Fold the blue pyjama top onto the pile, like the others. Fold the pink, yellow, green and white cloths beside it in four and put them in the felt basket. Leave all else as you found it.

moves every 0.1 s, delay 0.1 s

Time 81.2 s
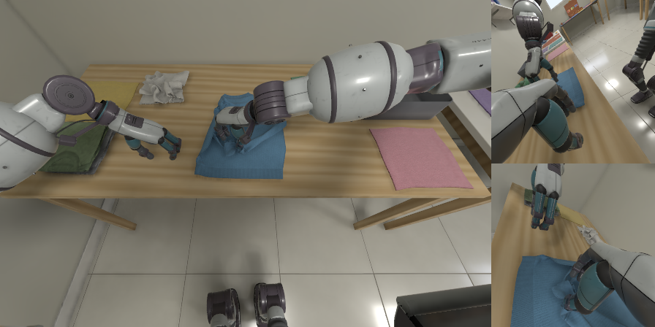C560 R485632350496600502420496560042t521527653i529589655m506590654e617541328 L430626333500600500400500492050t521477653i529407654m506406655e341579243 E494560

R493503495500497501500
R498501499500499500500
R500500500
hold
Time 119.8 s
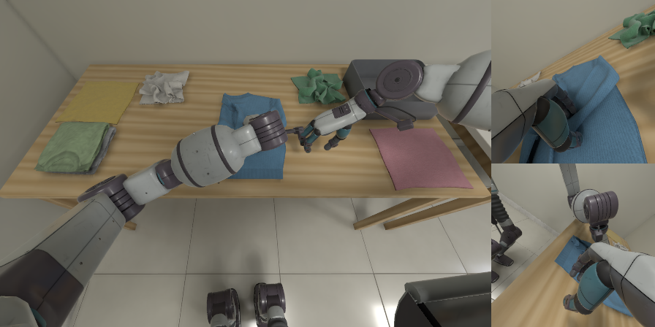C560 R558625340500600500400500495044t522526654i530590655m506591654e663533276 L508645361498600505532505405045t521475653i530409655m506409654e412619292 E494560

hold
Lt501498500i500502500m500501500
Lt501495500i500505500m500504500
Li500505500
Li500505500m500504500
Lt500497500i500506500m500504500
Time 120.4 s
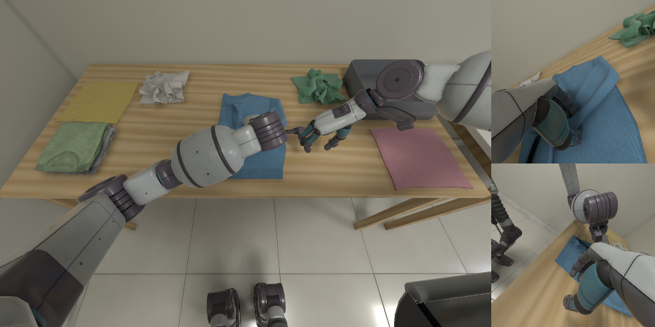C560 R558625340500600500400500495044t522526654i530590655m506591654e663533276 L508645361498600505532505405037t522470653i530413655m506413654e412619292 E494560

Lt500497500i500506500m500504500
Li500506500m500504500
Lt500497500i500506500m500504500
Lt500497500i500506499m500504500
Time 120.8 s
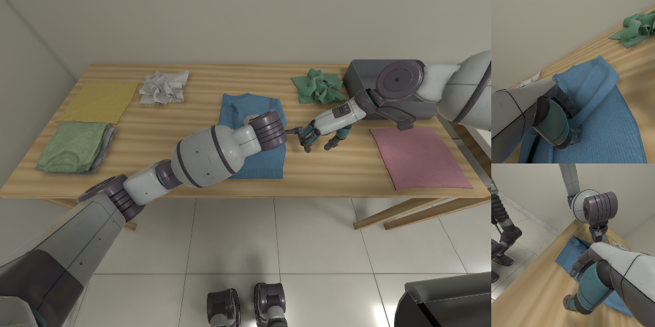C560 R558625340500600500400500495044t522526654i530590655m506591654e663533276 L508645361498600505532505405029t522468653i530420655m506417654e412619292 E494560

Lt500496500i500506499m500504500
Lt500496500i500506500m500504500
Lt500496500m500504500
Lt499496500i500504500m500504500
